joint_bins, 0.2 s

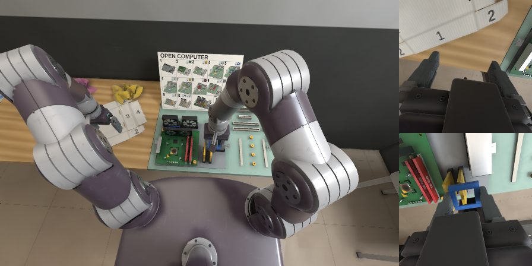R joints -27 13 40 106 2 20 26, 336 -42 130, 0 1 -100, -1 -100 -1, 51. L joints 37 23 31 93 0 32 -38, 369 425 152, 1 0 -100, 0 -100 0, 94. Torso joints 806. Base. Camera 7 5 808, 48 2 -88, 5 -100 0

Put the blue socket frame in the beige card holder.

158 121 133 139 128 119 98 111 128 128 128 128 128 128 128 255 128 128 128 128
